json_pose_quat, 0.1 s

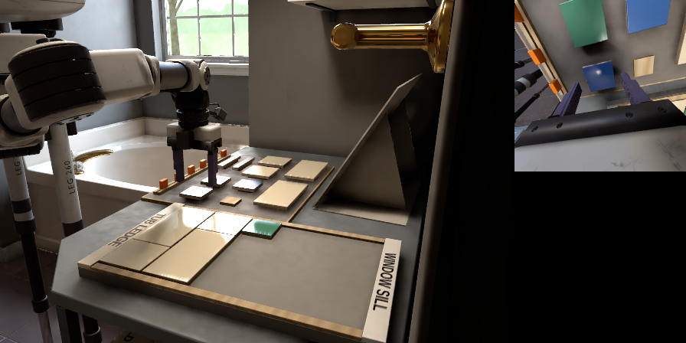R 463 270 54, 0 0 -100, 98 21 0, 73. Base. Camera 1070 -339 339, -56 77 -30, 81 58 0
{"arm": {"position": [0.463, 0.270, 0.054], "rotation": [0.000, -0.627, -0.779, 0.002], "gripper": 0.073}, "base": [0.000, 0.000, 0.000]}

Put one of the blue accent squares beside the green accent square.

{"arm": {"position": [0.463, 0.270, 0.052]}}
